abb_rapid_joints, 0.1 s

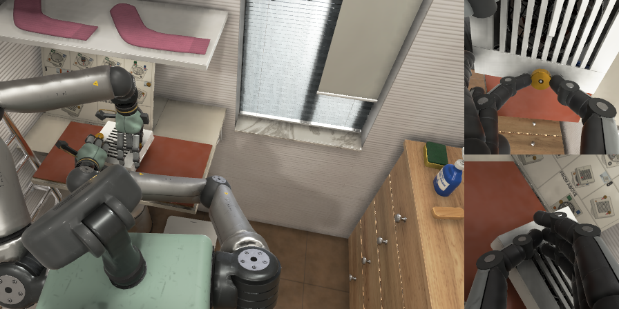R joints 64 -11 -75 106 5 -103 108, 503 237 126, 87 25 -43, 49 -59 64, 0, tips 0 -7 144, 23 1 146, 0 7 148, -23 5 147. L joints 144 16 -130 99 -61 47 -19, 520 108 124, 1 1 -100, 99 -12 0, 19, tips 0 18 145, 23 -80 144, 0 -19 146, -23 -78 145. Torso joints 565. Base. Camera -184 -181 944, 63 -1 -77, 2 -100 2
T_ROB_R: MoveAbsJ [63.8,-11.0,-74.8,106.2,4.9,-103.2,107.6], vmax, fine, tool0;
T_ROB_R: g_MoveTo 0.0;
T_ROB_R: Set_thumb [0.0,-7.4,143.6];
T_ROB_R: Set_index [23.0,0.7,145.7];
T_ROB_R: Set_middle [0.0,6.6,147.8];
T_ROB_R: Set_ring [-23.0,5.0,147.2];
T_ROB_L: MoveAbsJ [143.7,15.5,-130.0,99.3,-60.6,46.5,-19.2], vmax, fine, tool0;
T_ROB_L: g_MoveTo 19.2;
T_ROB_L: Set_thumb [0.0,18.2,144.7];
T_ROB_L: Set_index [23.0,-79.7,144.2];
T_ROB_L: Set_middle [0.0,-18.7,146.3];
T_ROB_L: Set_ring [-23.0,-78.4,144.7];
Set_torso [565.0];
Set_base [0.0,0.0,0.0];

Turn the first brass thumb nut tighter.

T_ROB_R: MoveAbsJ [63.6,-10.8,-75.0,106.1,5.0,-103.0,107.8], vmax, fine, tool0;
T_ROB_R: Set_thumb [0.0,-6.2,143.3];
T_ROB_R: Set_index [23.0,0.6,145.7];
T_ROB_R: Set_middle [0.0,3.0,146.5];
T_ROB_R: Set_ring [-23.0,0.4,145.9];
T_ROB_L: MoveAbsJ [143.7,15.4,-130.0,99.2,-60.6,46.7,-19.3], vmax, fine, tool0;
T_ROB_L: g_MoveTo 4.7;
T_ROB_L: Set_thumb [0.0,8.9,141.5];
T_ROB_L: Set_index [23.0,-78.1,145.3];
T_ROB_L: Set_middle [0.0,-2.6,140.3];
T_ROB_L: Set_ring [-23.0,-78.0,144.9];
Set_base [0.1,0.0,0.0];
